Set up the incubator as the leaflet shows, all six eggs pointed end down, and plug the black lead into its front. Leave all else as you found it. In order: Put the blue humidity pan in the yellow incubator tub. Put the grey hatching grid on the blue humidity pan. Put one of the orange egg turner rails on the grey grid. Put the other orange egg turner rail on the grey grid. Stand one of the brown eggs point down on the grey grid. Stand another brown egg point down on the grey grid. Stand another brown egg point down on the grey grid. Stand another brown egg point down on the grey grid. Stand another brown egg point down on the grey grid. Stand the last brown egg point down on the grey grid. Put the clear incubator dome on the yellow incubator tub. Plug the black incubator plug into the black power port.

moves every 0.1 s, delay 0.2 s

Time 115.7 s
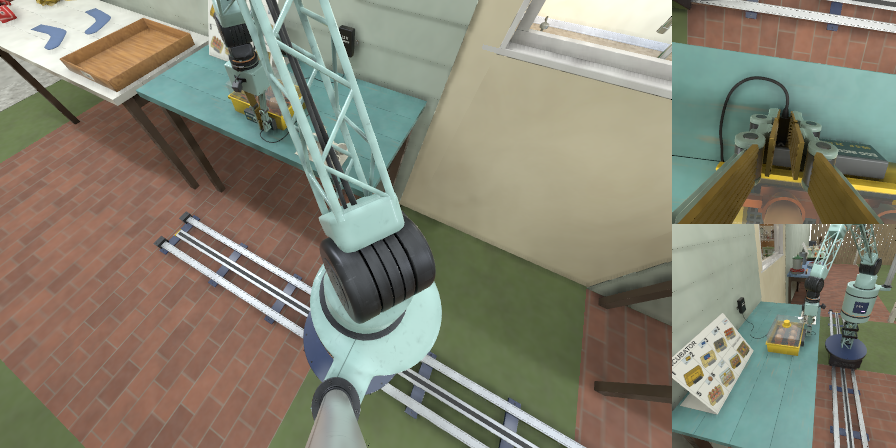C561 R429676460501600500413500550012e461498395

hold
hold
hold
hold
hold
R500495500
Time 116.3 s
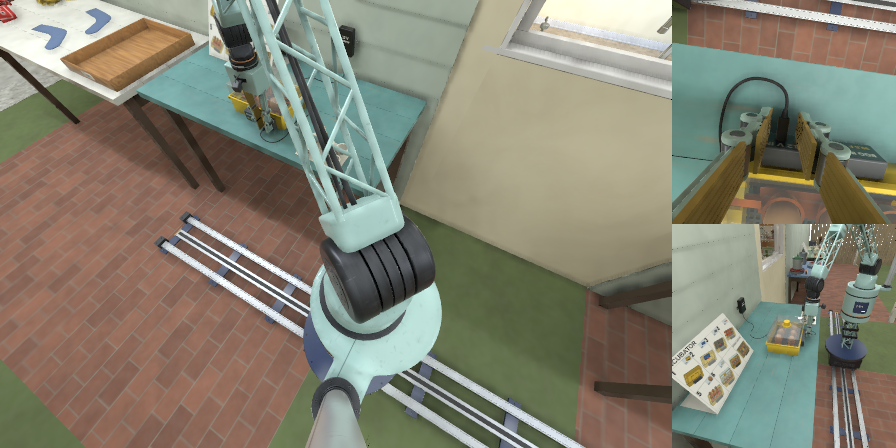C561 R429676460501600500413500549032e461498395

R500485500
R498470496
R494457490
R490451482
R485454476499500500500
R485462474499500500540
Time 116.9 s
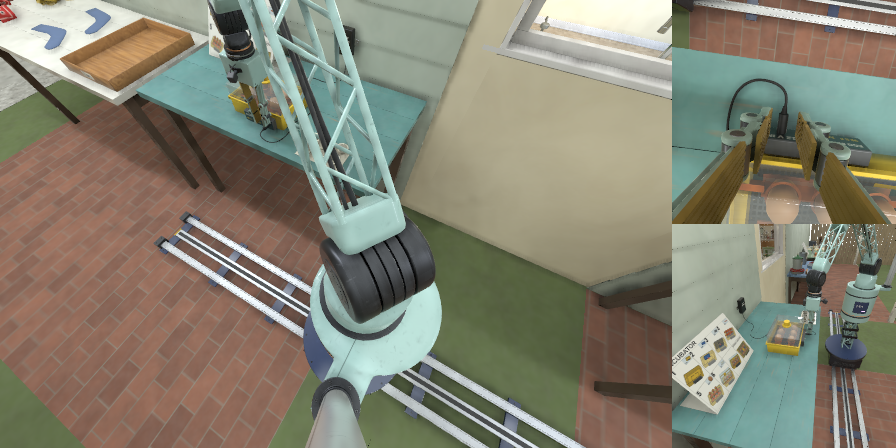C561 R427661458500600501413500550032e463487385

R488472479499500500540
R492483487498500500540
R496494495498500499540
R499500499498500500540
R500501500499500500533
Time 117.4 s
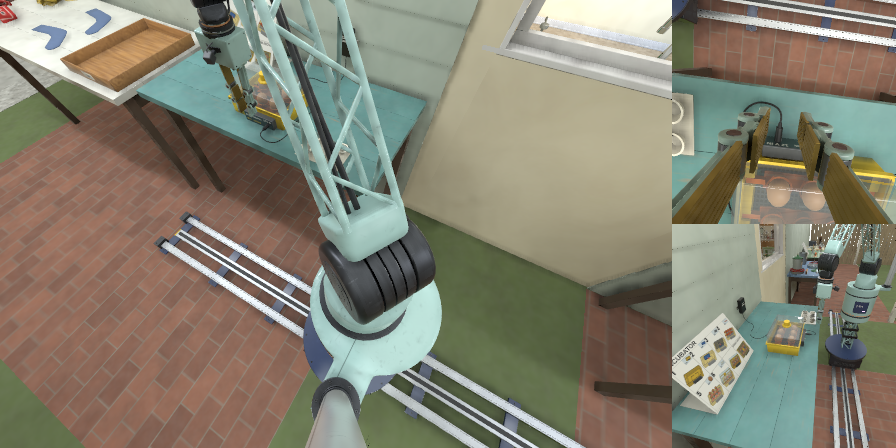C561 R421646448500600501413499550050e463477374

R501500500499500500500
hold
hold
hold
hold
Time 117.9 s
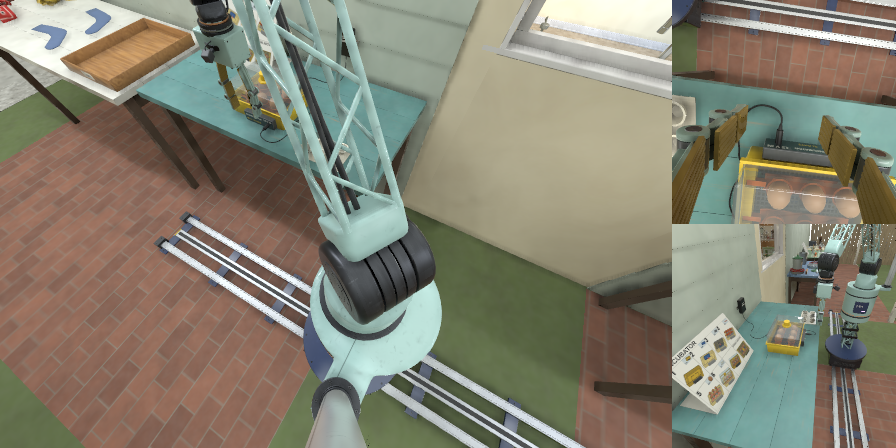C561 R422646447500600500413500550090e463478375

hold
hold
hold
hold
hold
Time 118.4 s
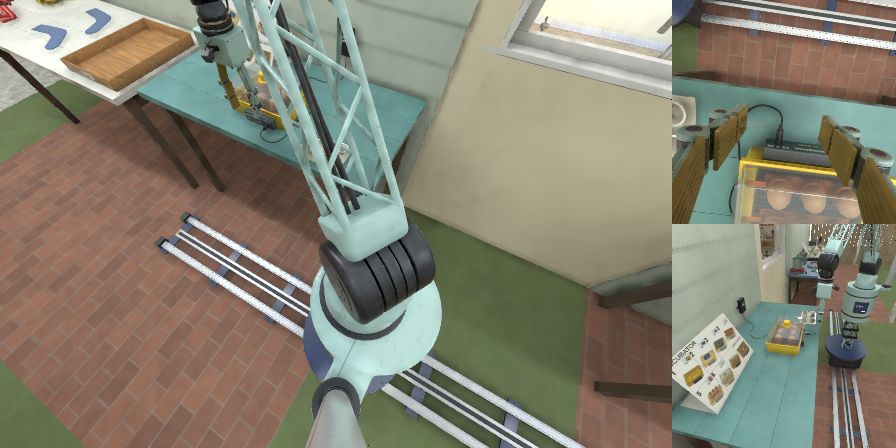C561 R422646447500600500413500550090e463478375

hold
hold
hold
hold
hold
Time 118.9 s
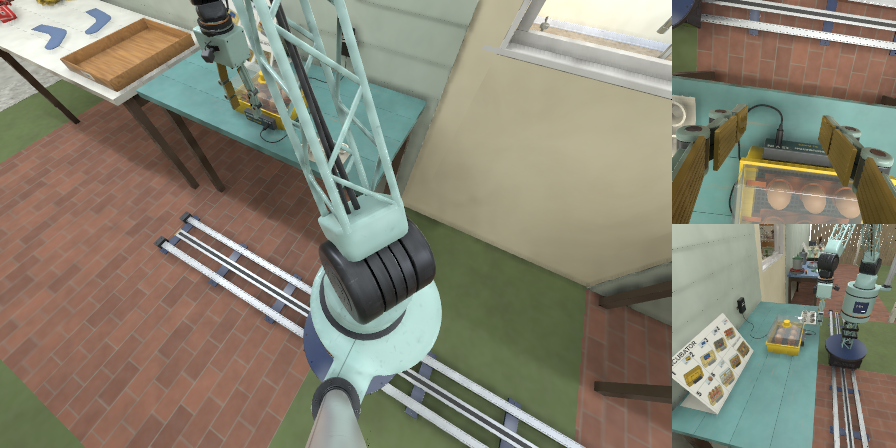C561 R422646447500600500413500550090e463478375

done
